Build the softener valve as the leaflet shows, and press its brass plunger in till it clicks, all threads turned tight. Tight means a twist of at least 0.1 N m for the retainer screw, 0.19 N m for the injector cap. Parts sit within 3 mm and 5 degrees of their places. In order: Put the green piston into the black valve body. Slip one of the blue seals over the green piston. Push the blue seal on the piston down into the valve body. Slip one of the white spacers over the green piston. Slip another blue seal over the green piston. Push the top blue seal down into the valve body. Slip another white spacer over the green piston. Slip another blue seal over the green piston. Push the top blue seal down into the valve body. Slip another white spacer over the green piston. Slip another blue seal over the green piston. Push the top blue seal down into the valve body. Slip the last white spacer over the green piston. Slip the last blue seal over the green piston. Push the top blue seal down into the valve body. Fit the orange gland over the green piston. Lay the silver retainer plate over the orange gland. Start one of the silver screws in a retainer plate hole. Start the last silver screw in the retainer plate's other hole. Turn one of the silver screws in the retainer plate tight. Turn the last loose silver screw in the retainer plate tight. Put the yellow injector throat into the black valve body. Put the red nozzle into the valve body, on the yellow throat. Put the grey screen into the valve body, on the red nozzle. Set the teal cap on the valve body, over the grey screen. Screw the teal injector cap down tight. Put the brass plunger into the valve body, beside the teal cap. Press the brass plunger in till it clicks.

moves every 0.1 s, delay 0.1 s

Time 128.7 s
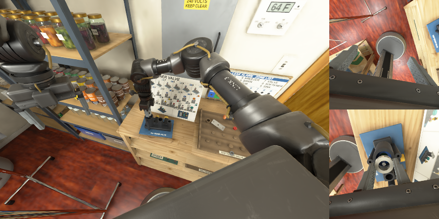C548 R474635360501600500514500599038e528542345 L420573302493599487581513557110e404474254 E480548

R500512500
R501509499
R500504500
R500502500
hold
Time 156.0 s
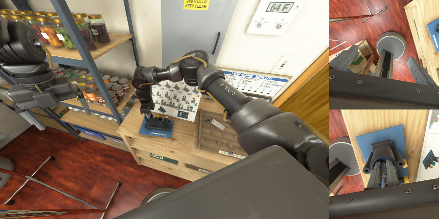C548 R473643361500600501515499599011e528551346 L420573302493599488581513557110e404475254 E480548

R501502498
R501506498
R501511499
R501516499
R501520499
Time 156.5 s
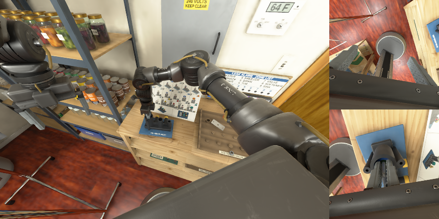C548 R473643361499600502515499599012e528551347 L420573302493599488581512557110e404475255 E480548

R501523499
R501524499
hold
hold
R501526499 L498504505
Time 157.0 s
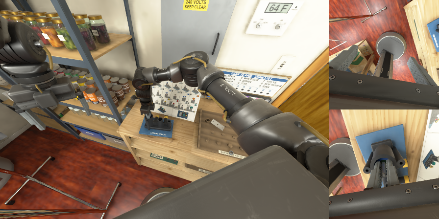C548 R473643362499600502515498599012e528552348 L420573302493599488581512557110e403475256 E480548

R501531499e499519499 L499509505e500508500
R501538499e499525500 L499515505e500514499
R499503504e500501500 L498501506e501501498
R498501505499500500500e500497500 Le501492498
hold
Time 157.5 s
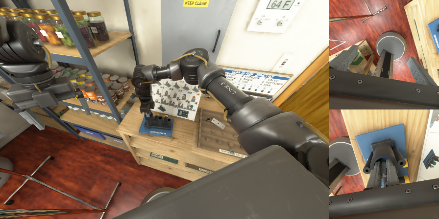C548 R473641362500600501515499599011e528551347 L420572302493599488581512557110e404476255 E480548

hold
hold
R500504501499500499500
R501501498
R501502498
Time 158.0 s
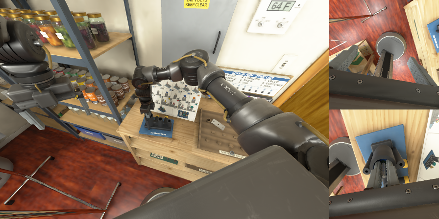C548 R473642361500600500515500599012e528551346 L420573302493599488581513557110e404475254 E480548

R501502498
R501505499
R501509499
R501514499
R501519499
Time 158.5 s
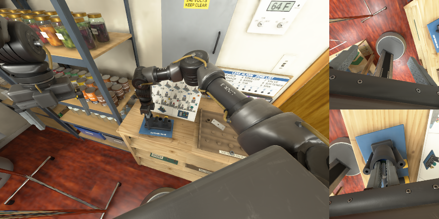C548 R473643361500600501515499599012e528551347 L420573302493599488581512557110e404475255 E480548

R501523499
R502526499
R502527499
hold
hold
R502529499 L499504506
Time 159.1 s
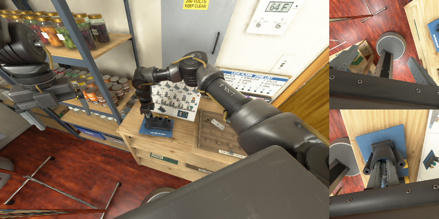C548 R473643363500600502515499599012e527552348 L420573303493599488581512557110e403475256 E480548

R502533499e498522499 L499508506e500507499
R499503504499500500500e500500500 L499502506e500500500
hold
hold
L500501500
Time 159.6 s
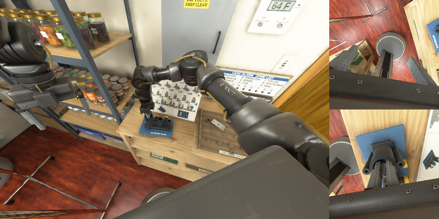C548 R473643361500600500515500599011e527551346 L420573302493599488581512557110e404475254 E480548

hold
hold
R500501501
R502499498
R502498497500500500500e502493500
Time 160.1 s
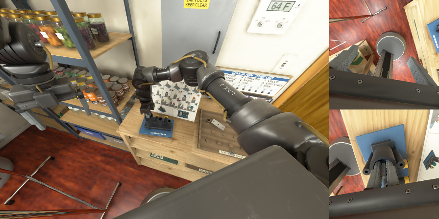C548 R473643361500600501515499599012e528551346 L420573302493599488581513557110e404475255 E480548

R502499498e499491499
R501502499e498495499
R500506499
R500510500
R500515500
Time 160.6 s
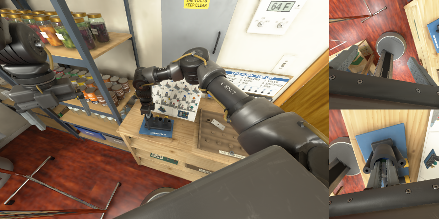C548 R474643361500600501515499599012e528549346 L420574302493599488581513557110e404475255 E480548

R500519500
R500523500
R500524500
hold
hold
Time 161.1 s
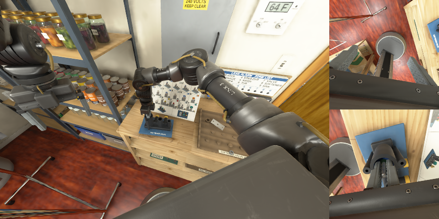C548 R473644362500600501516499599012e527550347 L420574303493599488581512557110e403475256 E480548

R500523500
hold
R500522500
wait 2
R500525500 L498503505
R500530500e499521500 L498509505e500508499
R500537500e499528500 L498516505e501515499
R498503505e501501500 L498503506e501502498
R498502505499500500500
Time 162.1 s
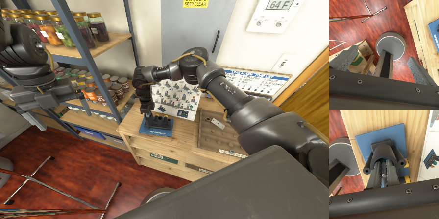C548 R473641363500600502516498599012e526549348 L420573303493599488581512557110e403475257 E480548

hold
R500505502
L500499499
hold
R500501501
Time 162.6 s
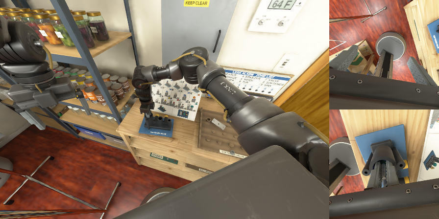C548 R473642362500600501516500599011e527549346 L420573302493599488581513557110e404475255 E480548

R501499499
R501496498500500500500
R501492498
R500485499
R500478499
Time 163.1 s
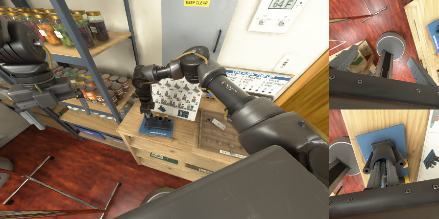C548 R473641360500600500515500599012e528547346 L420573302493599487581513557110e404475254 E480548

R507473499
R519470497e519469502
R535477496e534471505
R549489493e548483508
R557500492e554495508
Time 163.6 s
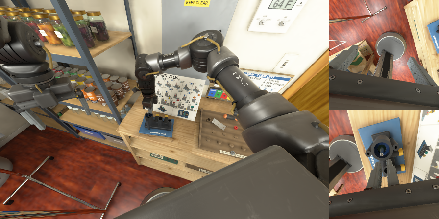C548 R481628359500600501515499599012e537536347 L420573302494599487581512557110e404475254 E480548

R558503492500500500538
R557503492
R557502491
R557503491
R558505492e554501492
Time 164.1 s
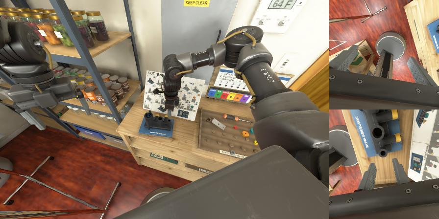C548 R510628355499600501516499599043e566535349 L420573302493599487581513557110e404475254 E480548

R558506493
R557507493
R557509493
R557511493
R556512493
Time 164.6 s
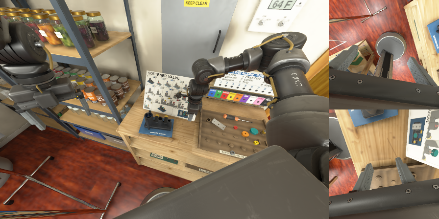C548 R540632352499600501515499599050e595537343 L420573302494599487581513557110e404475254 E480548

R557512493e549509472
R556512494
R556512494
R557513494
R556513493
